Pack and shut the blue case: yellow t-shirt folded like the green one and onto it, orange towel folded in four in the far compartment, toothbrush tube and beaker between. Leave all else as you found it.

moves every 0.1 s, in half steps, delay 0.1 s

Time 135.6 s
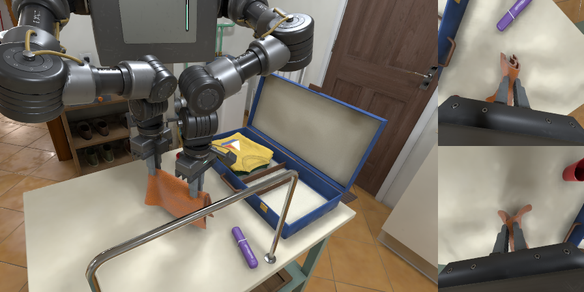C533 R460618398500600500554500584011e424537352 L492618377500600500446500416012e541523401

R508460499498486500500e523444492 L519462515500484500500
R508462497500484500500e524436494 L519464515500482500500e522468504
R510466495500482500500e522430494 L521466516500482500500e520458502
R511466493500480500500e520428496 L521464516500482500500e520458504
R512466495500480500500e518432499 L523466518502480500500
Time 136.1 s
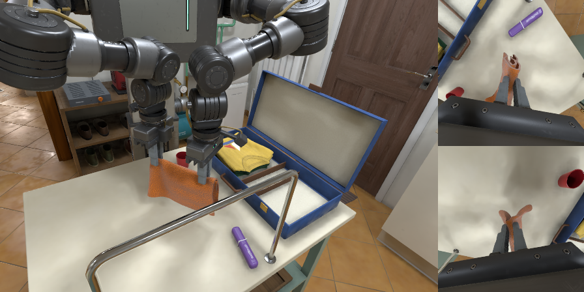C533 R462609397500600500542500591011e430521351 L497609381500600499459499409012e547514403

R513466493500480500500e516432501 L523466518502480500500
R513466493500480500500e516430503 L523468518500480500500e527466510
R515466493500480500500e514432505 L523468518500480500500e523456510
R513470493502480502500e508448505 L524470520500480500500e525462512
R517468493502478500500 L526468520502478500500e525470514
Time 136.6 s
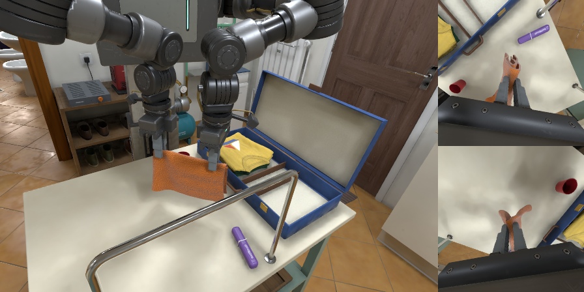C533 R466601395500600500525500597011e434505351 L503601385500600499475499403012e554505405

R519470492502478498500 L526470520502478498500
R523470490500476498500 L528470520502476498500
R523474490502476498500 L526472522502476498500e521468514
R527474490502476496500 L528474524502476498500e515454515
R527474492502476494492 L528476524502476496500
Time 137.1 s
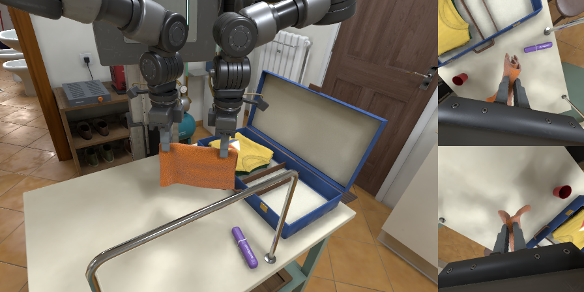C533 R472594393502600502505498600010e433499352 L510594391502600500495501400012e559498409

R527476492502476494500 L526476524502476496500
R529478490502476494500 L526478522502476496500
R531480490502476496500 L528480522502476496500
R529482490502478496500 L528482522504478496500e511472513
R525486492502482496500 L524484520502482496500e505466512
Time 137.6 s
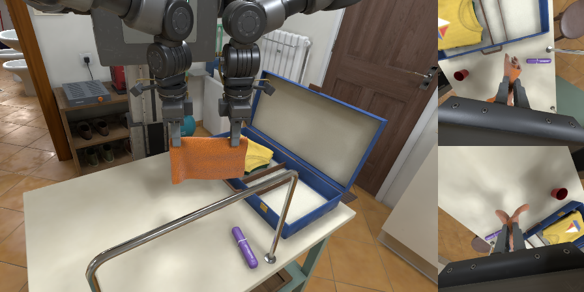C533 R479589390505600504485497599009e433495352 L517588396505600503516502401012e564492413

R518488495502486496500 L517488515502486496500e501468508
Le500484504
R502496498500496498500
L500500500
hold
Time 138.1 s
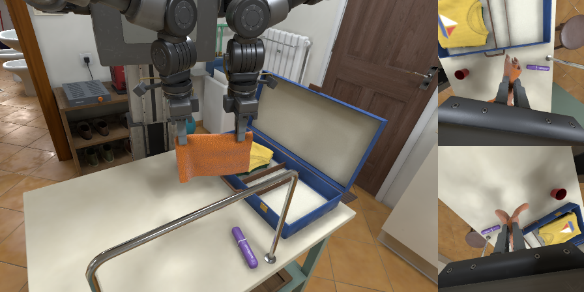C533 R481587390507600505478497598009e432494352 L519587398507600504522502402012e564488414

hold
R500500502
hold
hold
hold
